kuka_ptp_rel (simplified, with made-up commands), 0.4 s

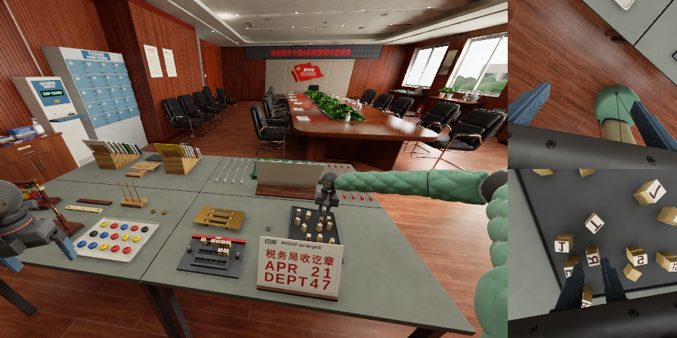R joints 91 70 -115 94 -91 66 -127, 726 -584 76, 0 0 -100, 48 88 0, 24. L joints 103 78 -104 125 -89 87 -134, 594 431 293, 0 0 -100, 0 -100 0, 110. Torso joints 755. Camera 149 -26 741, 84 -25 -48, -28 -96 0

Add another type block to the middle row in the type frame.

R: PTP_REL {A1 -1.71, A2 -0.80, A3 -0.10, A4 -0.87, A5 -0.32, A6 -1.61, A7 0.62}
L: PTP_REL {A1 -0.02, A2 -0.03, A3 -0.01, A4 -0.05, A5 0.01, A6 -0.01, A7 -0.02}
